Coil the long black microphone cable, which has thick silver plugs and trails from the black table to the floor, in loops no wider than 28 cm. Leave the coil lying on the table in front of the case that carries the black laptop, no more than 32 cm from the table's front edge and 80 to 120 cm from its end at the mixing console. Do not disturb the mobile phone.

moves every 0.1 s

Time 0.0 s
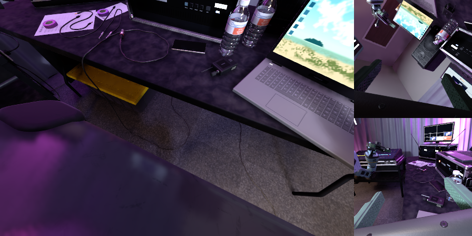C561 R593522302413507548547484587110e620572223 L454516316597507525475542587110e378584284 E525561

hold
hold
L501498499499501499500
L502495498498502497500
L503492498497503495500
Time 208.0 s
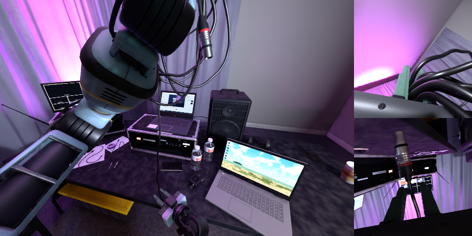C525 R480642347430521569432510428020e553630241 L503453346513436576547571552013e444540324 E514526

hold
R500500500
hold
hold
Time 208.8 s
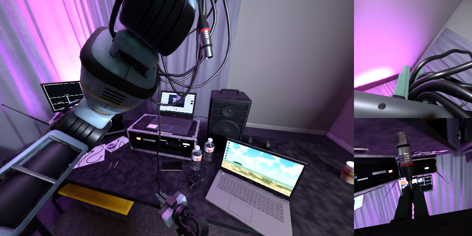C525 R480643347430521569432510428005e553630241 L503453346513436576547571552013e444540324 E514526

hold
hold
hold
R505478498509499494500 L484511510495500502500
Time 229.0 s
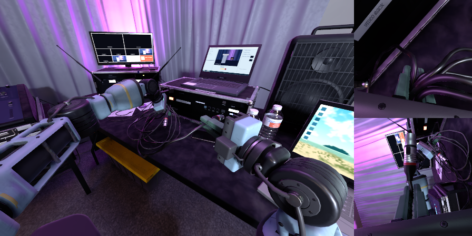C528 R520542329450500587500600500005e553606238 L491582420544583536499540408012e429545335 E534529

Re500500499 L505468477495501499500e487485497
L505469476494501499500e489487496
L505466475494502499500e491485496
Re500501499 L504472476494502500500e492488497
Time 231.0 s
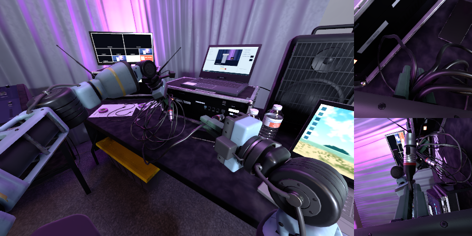C528 R519542329450500587500600500005e553606238 L494565407546585527497531405012e423536333 E534529

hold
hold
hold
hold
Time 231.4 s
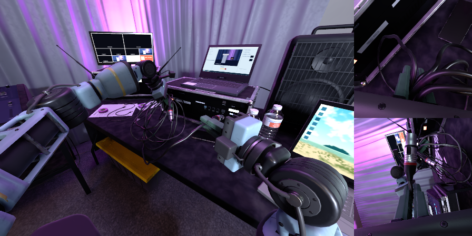C528 R519542329450500587500600500005e553606238 L494565407546585527497531405012e423536333 E534529

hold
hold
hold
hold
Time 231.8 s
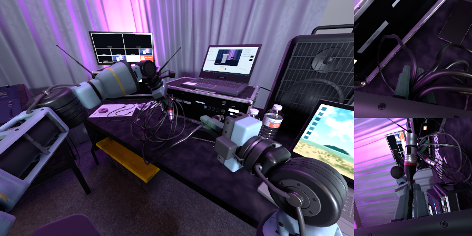C528 R519542329450500587500600500005e553606238 L494565407546585527497531405012e423536333 E534529

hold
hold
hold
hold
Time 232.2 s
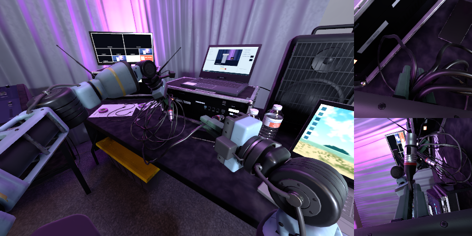C528 R519542329450500587500600500005e553606238 L494565407546585527497531405012e423536333 E534529

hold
L496481489505499500500
L493462478512497501500
L490454473515497501500
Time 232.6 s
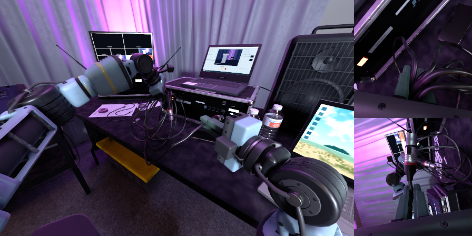C528 R519542329450500587500600500005e553606238 L492555401544581538500543410012e416534331 E534529

L491456475514497501500
L491457477514497500500
L492456476515497499500e478489488
L493457477516497495500e478493488
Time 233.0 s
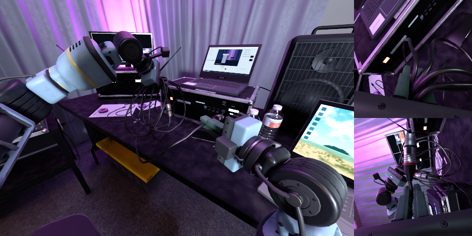C528 R519542329450500587499600500005e553606238 L488536390543570558504562422012e405530326 E534529

L495458479516497491500e480505491
L496461482516497489500e482508492
L497461483516497487500
L497459481516498486500
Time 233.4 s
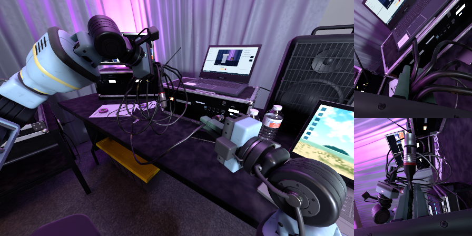C528 R520543329450500587500600500005e553606237 L487519382550545574520577439012e397532322 E534529

L496460481516498486500
L496460481516498486500
L496460481517497486500
L495460480517497486500
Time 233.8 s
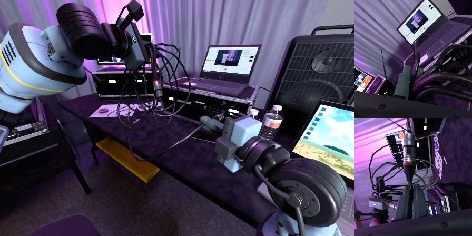C528 R520543329450500587500600500005e553606237 L485501374553514584539584461012e392533319 E534529

L495460480516497486500
L495460480516498486500
L495463481516498487500
L496477488510498492500
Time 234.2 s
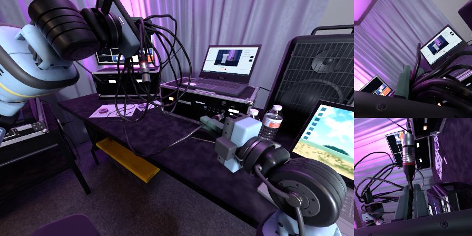C528 R520543329450500587500600500005e553606237 L483485366550485585556581482012e390534318 E534529

hold
hold
hold
hold
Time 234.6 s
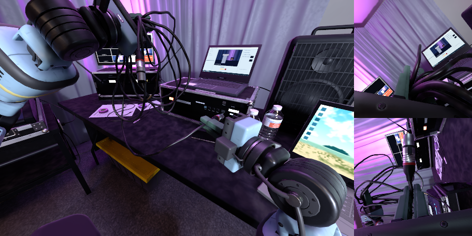C528 R520543329450500587499600500005e553606237 L482484366549483585557581483013e390534318 E534529

hold
L500499500501500500500
R500498500 L500497500
R500494499e497495500 L499494500501499499500e503499503
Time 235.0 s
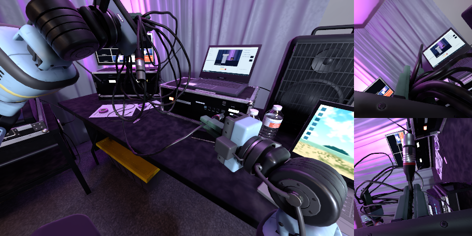C528 R520542329450500587500600500005e553606238 L482484366549483585557581484013e390534318 E534529

R500489499e495489499 L499488499e504496503
R499484499e495484498 L500484498e504491503
R500481499501500500500e496481497 L500481499e504488502
R500478500e496478498 L499478500e504486502
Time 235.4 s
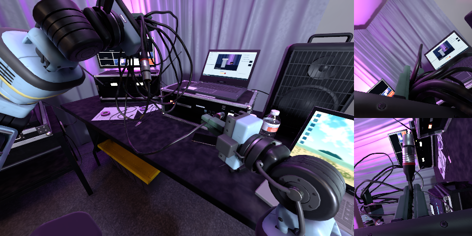C528 R521542331450499587500600501005e552607239 L484484367549482585557581484012e394538321 E534529

R500475500e496475501 L499474500e506484503
R500475500e497475502 L500474500e506484503
R500478500e499478500 L500477500e504484502
R500480500e499479499 L500480499500500499500e503485501
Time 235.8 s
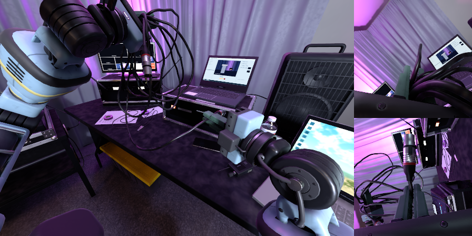C528 R522541333450499587500600501005e553606242 L485482369549482585557581484012e397540324 E534529

R500480499e499479499 L500480499e503485501
R500481499e499480499 L500480500e502484500
R500480500e499479500 L500479500e503484501
R500480500e499479499 L500480500e503485501
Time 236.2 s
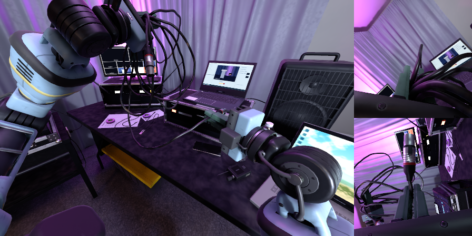C528 R523540335450499587500600501005e553606243 L486482371549482585557581484012e400542326 E534529

R500480500500500499500e499478499 L500479500e503484500
R500479500e500478500 L499477500e503482500
R500478500e500478500 L499478499e503483500
R500480500e500479498 L500480499501500499500e502484500
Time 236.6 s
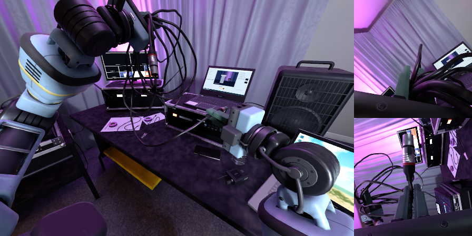C528 R525540337450499587500600501005e555605245 L487482373549482585557580484012e403543329 E534529

R500479499e500479498 L500479500e502483500
R500479499e500479498 L499479500e502482500
R500479500e500478498 L499478499e503481500
R499478500e500477498 L499477499e503481499
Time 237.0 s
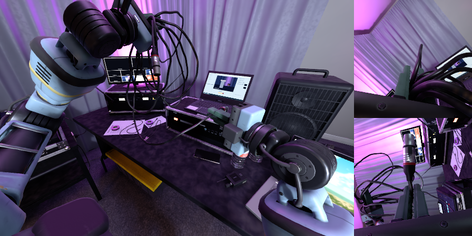C528 R527541339450499587500600501005e556605247 L489482375549481585557580485012e405545331 E534529

R499480499e500478496 L500479499e502481499
R500479499e500477496 L500479499e502481498
R500479500501500500500e499477496 L499478499e501480498
R500479500e499476496 L499478500e501481497
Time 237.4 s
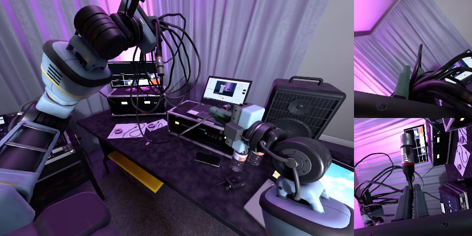C528 R529542343450499587501600502005e559605249 L491483379549481585557580485012e408547333 E534529

R500480499e500476495 L500480500e502481497
R499479499e500475494 L500480499e502481496
R500480500e500474493 L500480499e502481496
R500482500e500474492 L500481501e501482495
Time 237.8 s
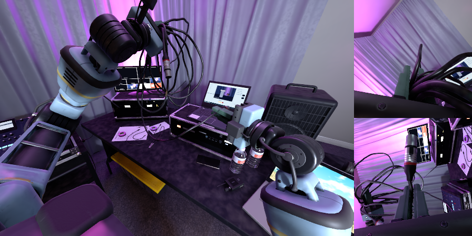C528 R533544348450499587501600502005e562606252 L495485384549481585557580485012e413550337 E534529

R501487500499500500500e499477490 L501486502e500484494
R501493501e499481489 L502492502e500488494
R501497502499500501500e499488493 L502497503499499500500e503496497
R500502501 L502502504e505502500
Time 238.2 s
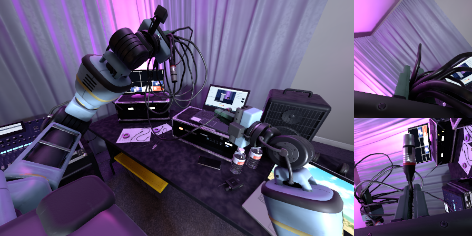C528 R537549354450500587500600500005e566605253 L500491391549482585557581484012e417553341 E534529

R501503501 Le504504502
L499497499
L499497498500500500500
hold
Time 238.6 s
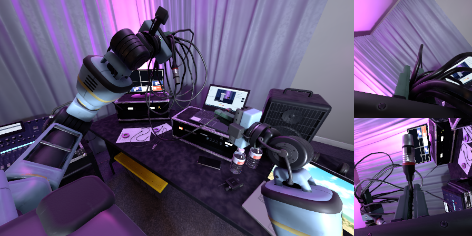C528 R537549354450500587500600500005e566605252 L500491391549483585557581484012e417553340 E534529

hold
hold
hold
hold
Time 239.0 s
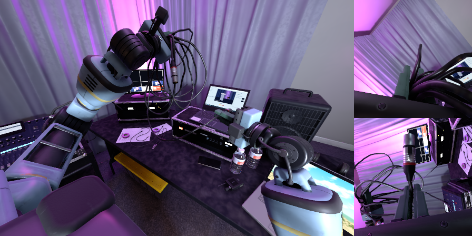C528 R537549354450500587500600500005e566605252 L500491391549483585557581484012e417553340 E534529

E495499
E476493
L500498499 E449485
E428479
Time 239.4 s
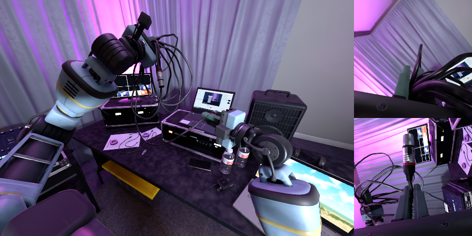C526 R521550357439500580500600500005e562606260 L479492389538483591558581491012e404554328 E527526

E427479
E449486
hold
hold
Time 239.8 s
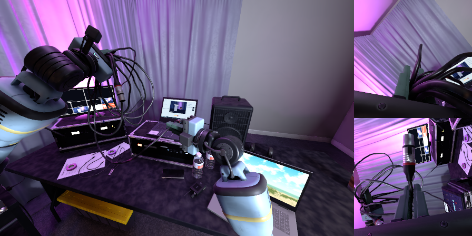C523 R493551358424500565500600500005e554607272 L446493380517483597559581504012e385555305 E515523

hold
hold
hold
hold
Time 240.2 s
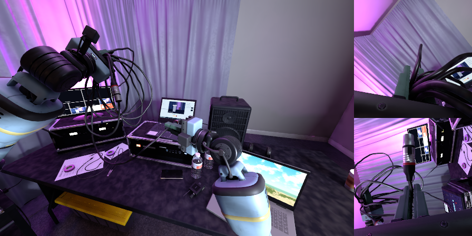C523 R493551358423500564500600500005e554607273 L445493380517483597559581504012e385555304 E514523

hold
hold
hold
R505522493491502504500e513512490 L511497493504500498500
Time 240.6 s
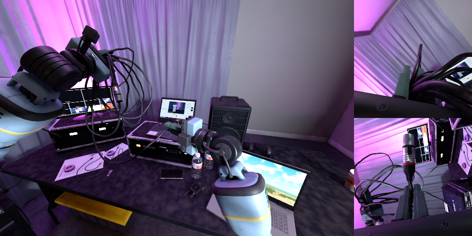C523 R493552358424500564499600499005e554607273 L445492380516482597559580505012e385555304 E514523

R510544487483504508500e524524478 L523495486507500497500
R514553484481504510500e516530470 L529495484507500497500
R513551484480504510500e502529467 L529494484507500496500
R511553485480504509500 L527495485507500496500
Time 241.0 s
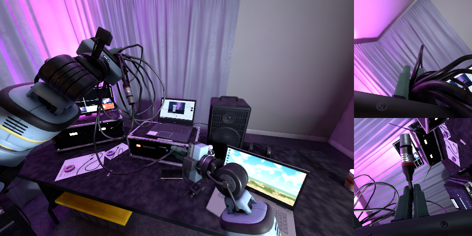C523 R498575351427509568483594469005e560619261 L458491373516471594563577513013e391557309 E514523

R510552485481504509500 L526494484508501496500
R509551486481504510500 L527494484508501497500
R507550488482504510500 L528494484508500497500
R502549490485504510500 L527494485508500496500
